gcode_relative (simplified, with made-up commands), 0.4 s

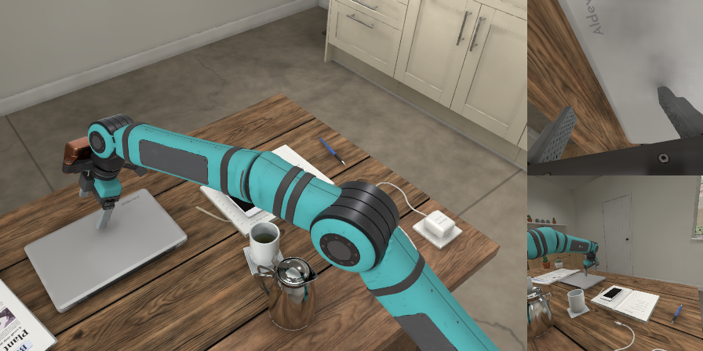R 1024 438 55, 20 36 -91, -98 5 -19, 95. Camera 140 590 895, 59 -44 -68, -61 -80 -1

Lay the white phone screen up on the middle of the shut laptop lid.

G91 G1 X-19.3 Y-48.0 Z23.7 A-1.9 B3.7 C-13.9 S95.4
